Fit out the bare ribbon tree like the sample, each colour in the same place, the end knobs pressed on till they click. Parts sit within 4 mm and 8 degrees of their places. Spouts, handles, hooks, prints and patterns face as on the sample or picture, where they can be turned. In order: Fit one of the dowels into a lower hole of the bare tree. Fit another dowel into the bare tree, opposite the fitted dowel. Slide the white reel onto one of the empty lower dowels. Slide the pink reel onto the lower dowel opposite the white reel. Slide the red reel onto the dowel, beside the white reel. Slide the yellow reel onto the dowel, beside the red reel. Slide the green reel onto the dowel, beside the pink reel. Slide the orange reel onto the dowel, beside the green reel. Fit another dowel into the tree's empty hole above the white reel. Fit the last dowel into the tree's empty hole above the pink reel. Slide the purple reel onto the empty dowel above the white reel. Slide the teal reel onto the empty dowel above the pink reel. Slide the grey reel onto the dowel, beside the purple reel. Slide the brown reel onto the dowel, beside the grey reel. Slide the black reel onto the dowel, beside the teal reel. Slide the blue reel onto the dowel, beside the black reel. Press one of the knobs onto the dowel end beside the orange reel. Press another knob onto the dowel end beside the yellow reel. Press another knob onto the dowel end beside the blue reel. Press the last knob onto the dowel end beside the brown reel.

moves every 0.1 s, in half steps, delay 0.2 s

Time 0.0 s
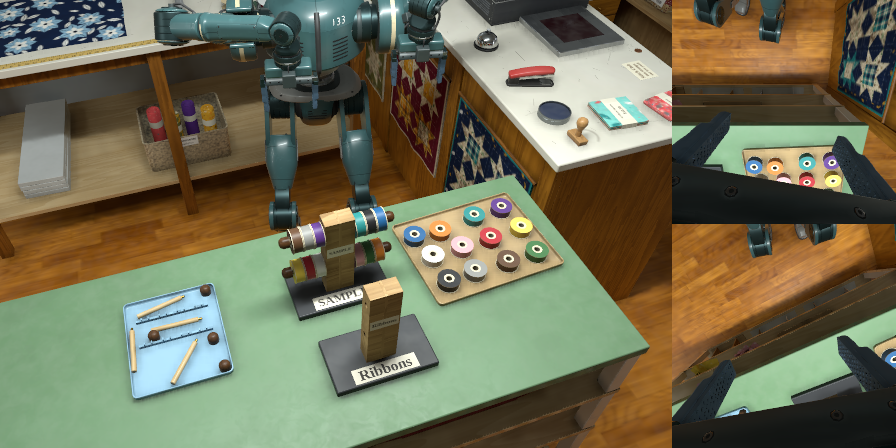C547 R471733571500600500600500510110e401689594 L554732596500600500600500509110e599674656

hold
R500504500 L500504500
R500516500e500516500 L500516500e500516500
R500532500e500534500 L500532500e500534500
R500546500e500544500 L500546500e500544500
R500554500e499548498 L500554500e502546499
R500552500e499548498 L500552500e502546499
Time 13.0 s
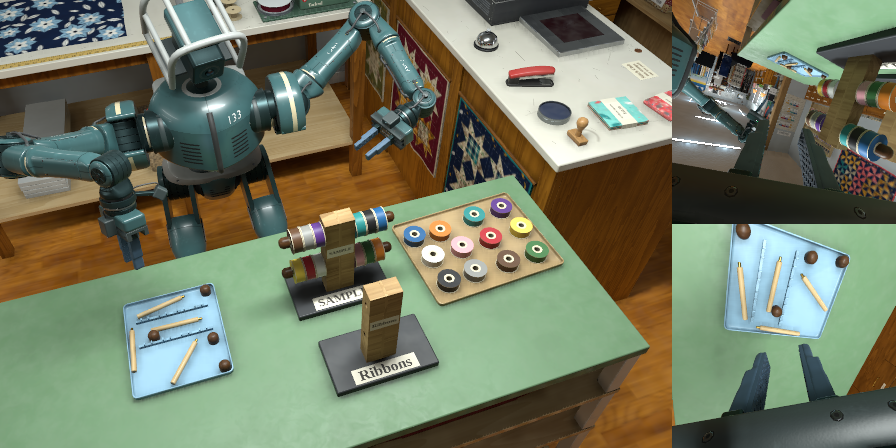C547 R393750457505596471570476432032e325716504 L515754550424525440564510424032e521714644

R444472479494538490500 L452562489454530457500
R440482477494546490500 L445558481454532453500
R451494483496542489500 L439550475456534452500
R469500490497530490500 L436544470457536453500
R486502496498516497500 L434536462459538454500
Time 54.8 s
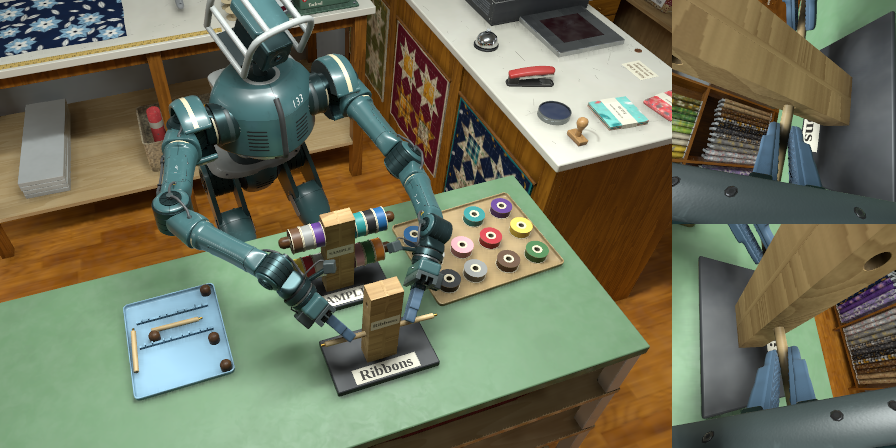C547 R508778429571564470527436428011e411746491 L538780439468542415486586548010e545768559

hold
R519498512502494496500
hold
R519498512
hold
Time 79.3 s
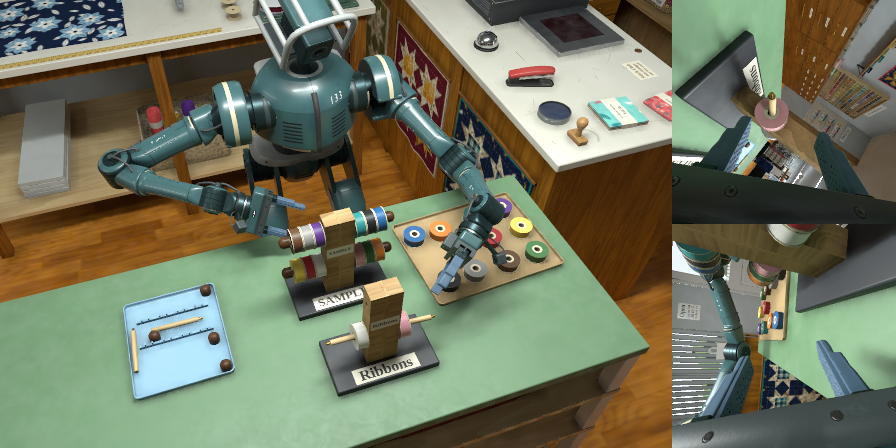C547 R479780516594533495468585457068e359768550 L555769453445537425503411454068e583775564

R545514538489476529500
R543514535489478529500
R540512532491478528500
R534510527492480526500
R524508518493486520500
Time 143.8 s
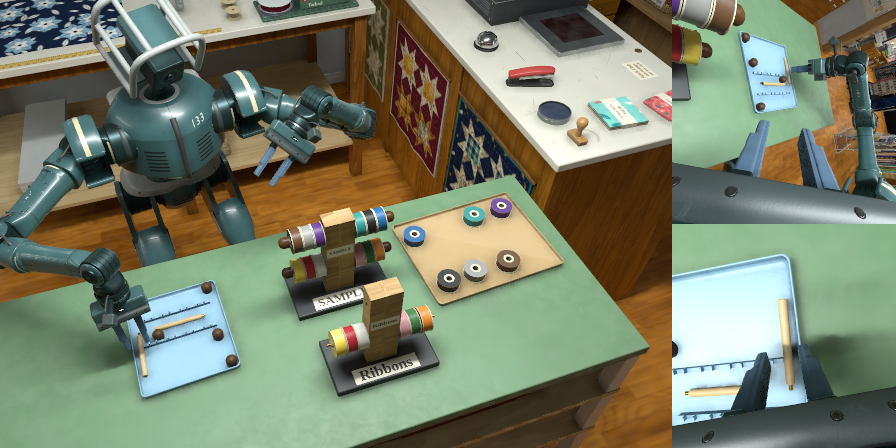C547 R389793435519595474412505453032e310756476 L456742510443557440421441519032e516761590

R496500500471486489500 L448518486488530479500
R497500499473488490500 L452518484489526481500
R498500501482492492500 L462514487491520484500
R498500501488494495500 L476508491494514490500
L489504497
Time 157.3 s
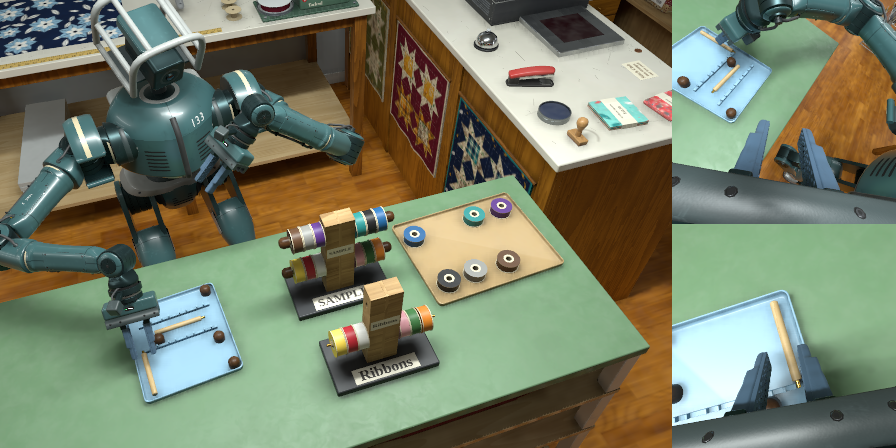C547 R394794428519582446405500468021e312758476 L423745510439568459435486575032e506756561

hold
R502504492500498500500
R505510485500494500500
R508518477500490500500
R511522471500488500500
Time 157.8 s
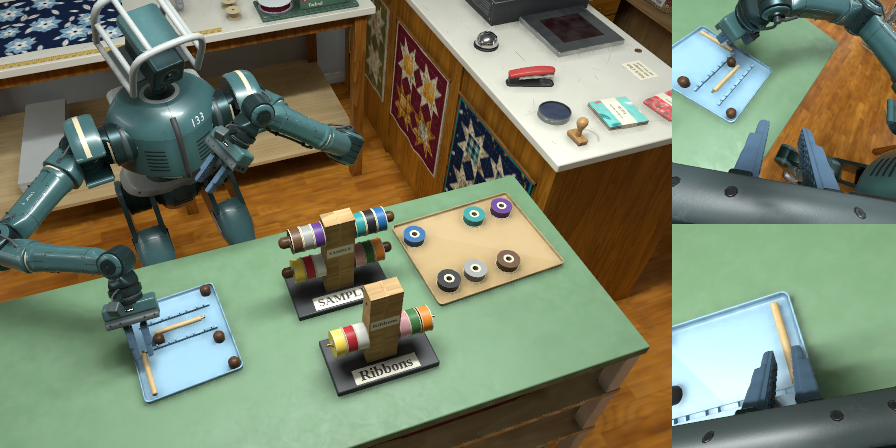C547 R394795426520582446406500466017e312758476 L423745510439568459435486575032e506756561

R509526472500490500500
R507526480500492500500
R503522489
R501520497
R500516500
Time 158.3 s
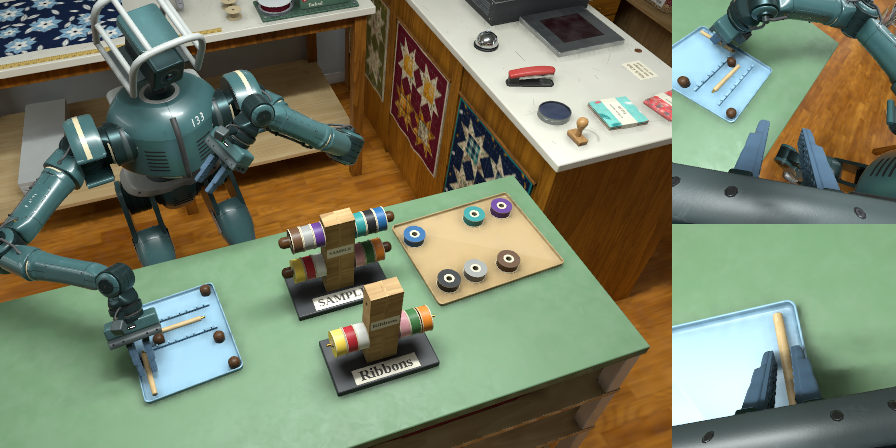C547 R396800420524582448409500459017e314760475 L423745510439568459435486575032e506756561

R500510500
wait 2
R500504500
R500502500503500501483
R500500500
R500500500500500500500
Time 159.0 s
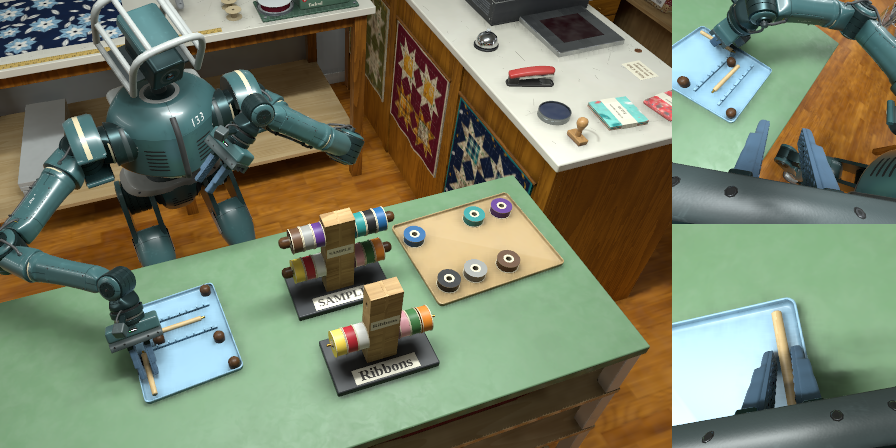C547 R396802420524582447409500459017e314762476 L423745510439568459435486575032e506756561

hold
R500500500
R500496500
R500488500
R500468500500498500500 L499502498
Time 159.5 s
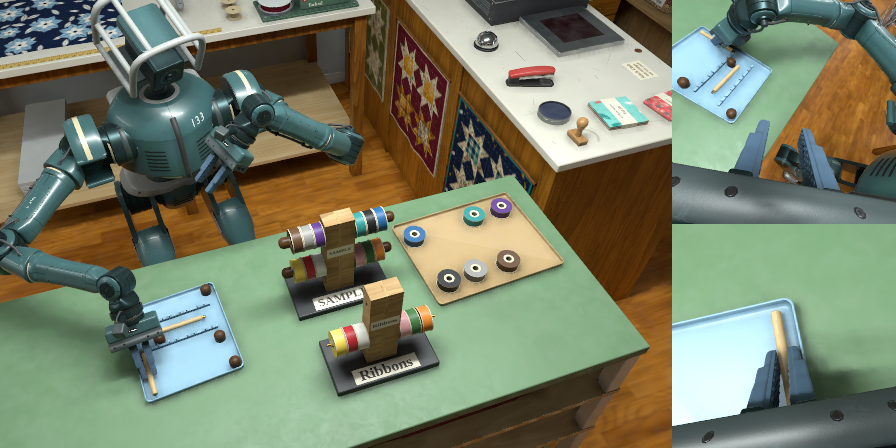C547 R396802420523582448409500459011e314761475 L423745510439568459435486575032e506756561

R497454499500496500500e495474499 L499506494499500498500
R493448495499488503500 L495518480500502496500
R487450486497480506500 L492532463500506493500
R486466471495474507500 L487548445500510488500
R484484461495472507500 L484562433499512487500
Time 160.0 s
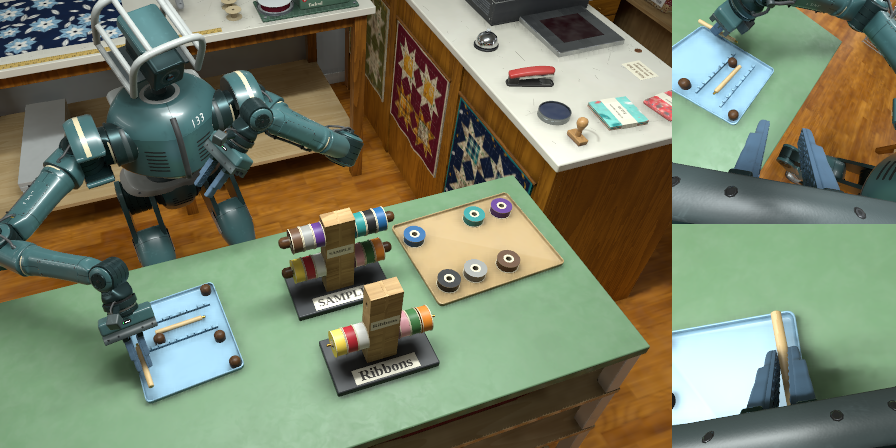C547 R395791419526582449413498451011e312756475 L422749506440570461436488576032e504757558

R488498463497476506500 L482566425499512487500
R492502475498484504500 L481568423499512487500
R497502488 L479566424499514487500
L479566424498514489500
R500502500500500500500 L481568423499514491500
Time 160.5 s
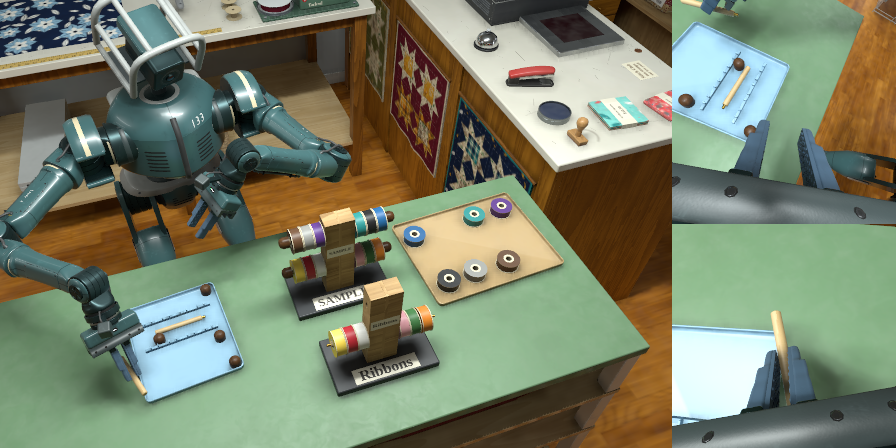C547 R392789411531582452423492437011e312755476 L417766487445577468445496583032e495762548

R500502500 L484568424498514492500
L485566423498516492500
L487564422499516494500
L491560424500514496500
L494554434499514498500
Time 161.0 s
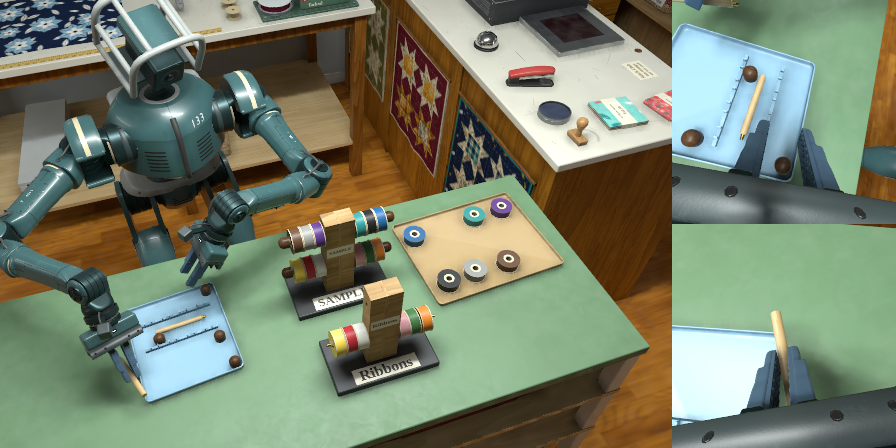C547 R392789411531582452423492437011e312755476 L413782468447581475456500590032e485765540

L497540451499510498500
L500526468500506500500
L500510484
hold
hold
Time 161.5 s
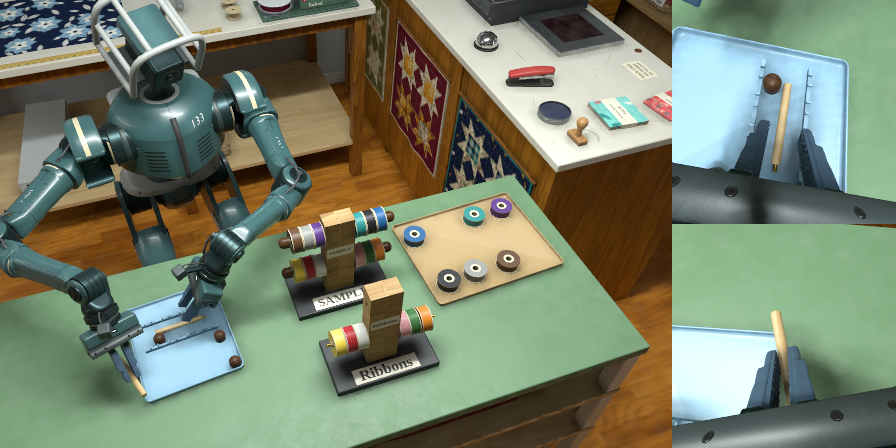C547 R392789411531582452423492437011e312755476 L411794455446582481466499594032e471765533

L502500499
L502500499500500500489
hold
hold
hold
hold
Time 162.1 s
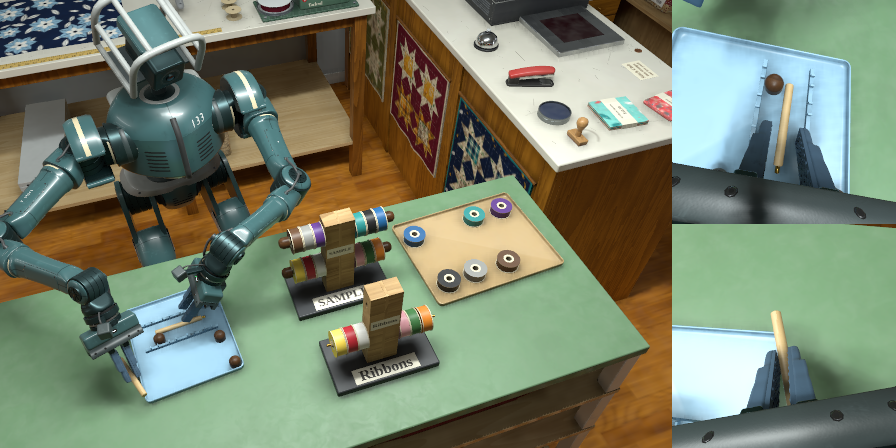C547 R392789411531582452423492437011e312755476 L412794455446582481466500594021e471765533

L495506499
L489512497499498498500
L484522496499496498500
L480528493500494500500
L481530495
L485528495500496500500
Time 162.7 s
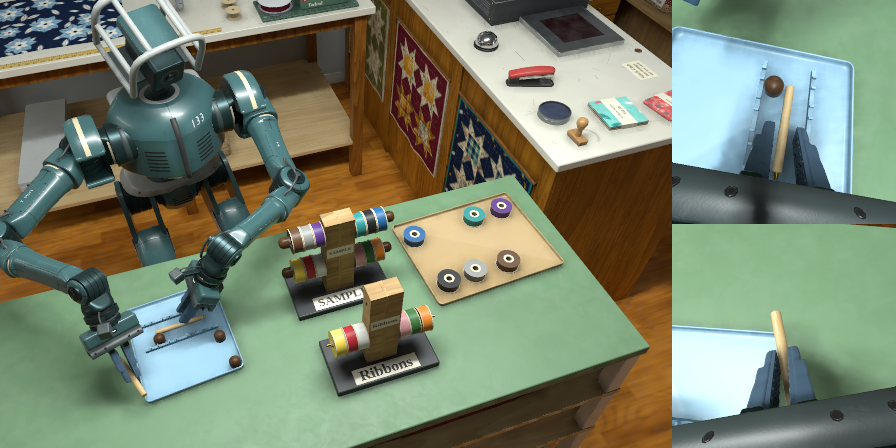C547 R392789411531582452423492437011e312755476 L410796454447582479464500593021e470766532

L494526497
L497522499
L500514500
L500508500
hold
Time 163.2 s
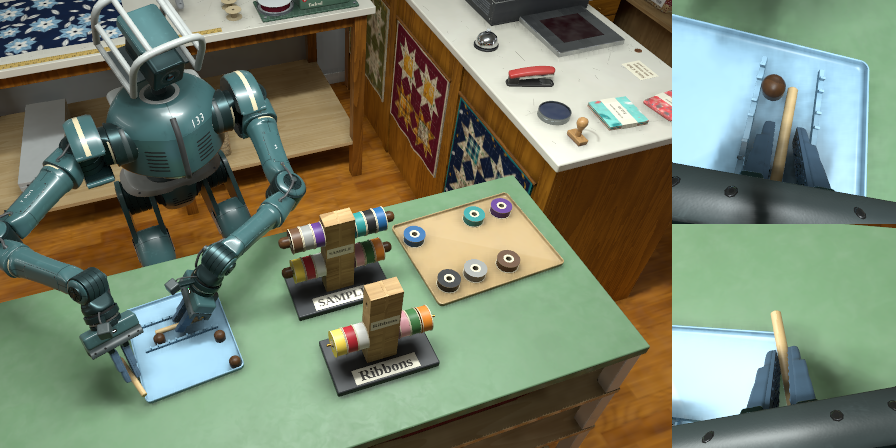C547 R392789411531582452423492437011e312755476 L406803453447582478462500592021e468770532

hold
L500504500
L500500500500500500479
hold
hold
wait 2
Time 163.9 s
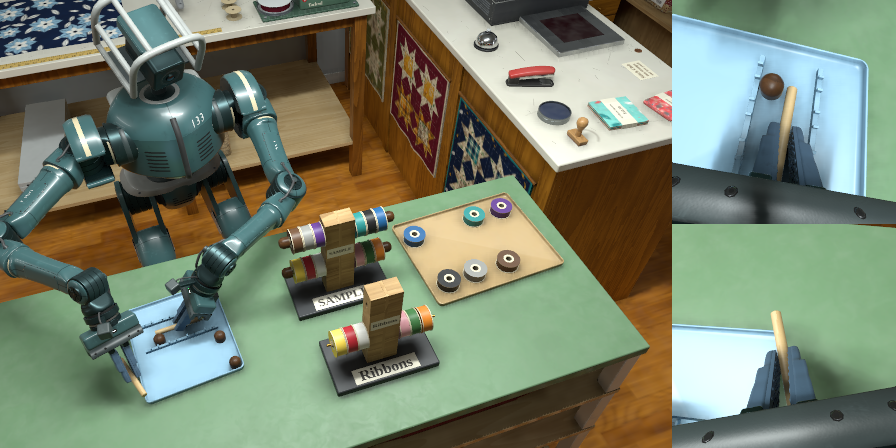C547 R392789411531582452423492437011e312755476 L406803453447582478462500592011e468770532

L500494500
L500486500
R501496502500498500500 L503468501499500498500
R502492503498496501500 L506452499496500498500
R502476508497490502500 L517436493487500494500
R504458514492484502500 L528430488479500491500
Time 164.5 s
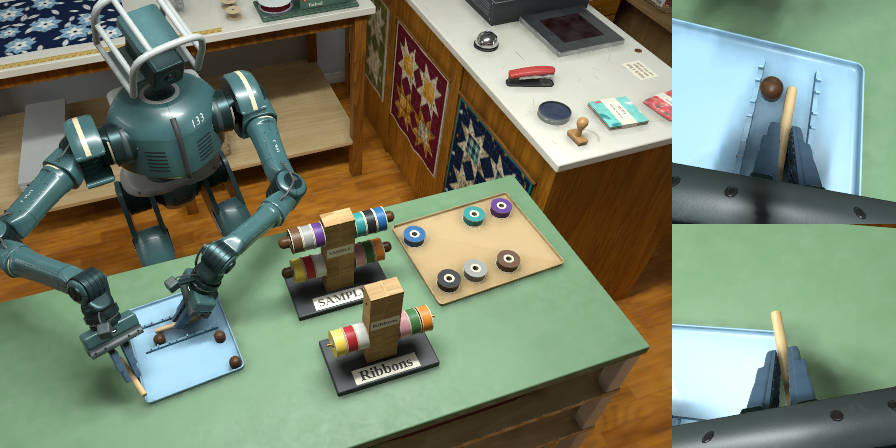C547 R392789411532582452424492436011e312755476 L407799453448582477462501592010e469767532

R506438518489476502500 L538426482472500488500
R507428519486468504500 L546426476466500485500
R506426518486466504500 L548426472463502484500
R503428517486468504500 L550426471464502486500
R498430513483468503500 L551424468464500486500
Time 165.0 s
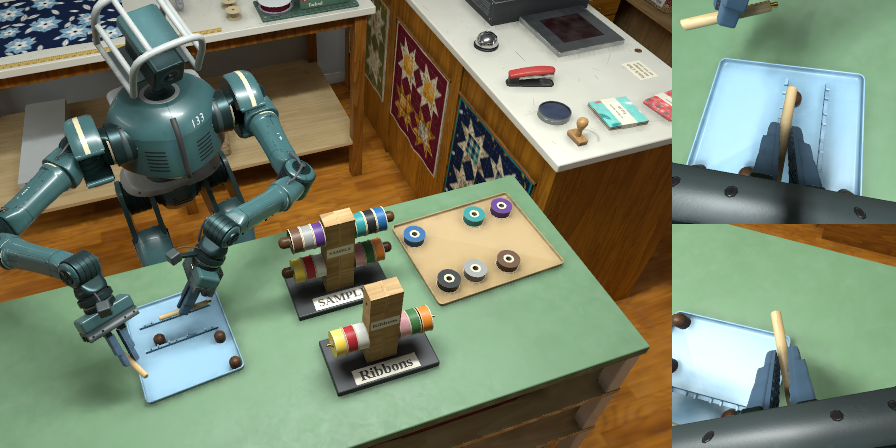C547 R394777415539579452436485424011e309752476 L415782449455580461463523590010e475759533

R496432509483466503500 L551424464462500487500
R492434507483466503500 L553424460462502487500
R490436503482468501500 L556426458465504488500
R488438500482468501500 L556424458464504486500
R487438498482468501500 L558422457464504486500
